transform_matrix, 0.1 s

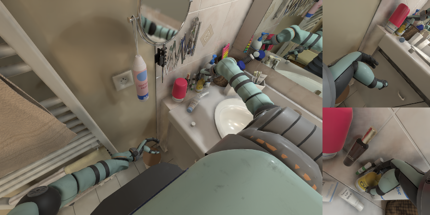R 421 -589 890, 0 -1 -100, 99 -10 0, 41, tips 12 12 104, 20 66 105, 5 66 105. L 274 -178 762, -56 -77 -29, -83 50 25, 50, tips 13 -8 105, 18 -71 106, 3 -70 105. Camera 75 -45 1456, 47 -34 -82, -56 -83 2
right matrix: 0.104 0.995 0.002 0.421 0.995 -0.104 -0.005 -0.589 -0.005 0.003 -1.000 0.890; gripper: 0.041; thumb: 0.012 0.012 0.104; index: 0.020 0.066 0.105; middle: 0.005 0.066 0.105
left matrix: 0.045 -0.828 -0.559 0.274 -0.383 0.503 -0.775 -0.178 0.922 0.249 -0.295 0.762; gripper: 0.050; thumb: 0.013 -0.008 0.105; index: 0.018 -0.071 0.106; middle: 0.003 -0.070 0.105

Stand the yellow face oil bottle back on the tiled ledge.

right matrix: 0.104 0.995 0.001 0.420 0.994 -0.104 -0.015 -0.589 -0.015 0.002 -1.000 0.912; thumb: 0.013 0.012 0.104; middle: 0.006 0.066 0.105
left matrix: 0.045 -0.828 -0.559 0.274 -0.384 0.503 -0.775 -0.178 0.922 0.249 -0.295 0.762; middle: 0.003 -0.071 0.105
